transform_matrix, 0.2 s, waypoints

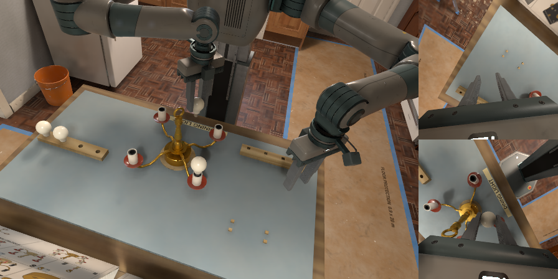R 452 29 176, 0 -1 -100, -78 62 0, 42. L 626 364 170, 0 0 -100, 69 -72 0, 44. Base. Camera 1111 212 757, -67 -13 -73, -30 95 10
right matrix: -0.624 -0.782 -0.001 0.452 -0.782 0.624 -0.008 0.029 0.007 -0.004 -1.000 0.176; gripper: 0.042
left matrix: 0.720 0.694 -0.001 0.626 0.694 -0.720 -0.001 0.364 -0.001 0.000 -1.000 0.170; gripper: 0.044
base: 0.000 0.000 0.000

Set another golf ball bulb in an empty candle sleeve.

right matrix: -0.623 -0.782 0.002 0.441 -0.782 0.623 0.001 0.081 -0.002 -0.001 -1.000 0.170; gripper: 0.036
left matrix: 0.720 0.694 0.001 0.626 0.694 -0.720 0.000 0.364 0.000 0.001 -1.000 0.170
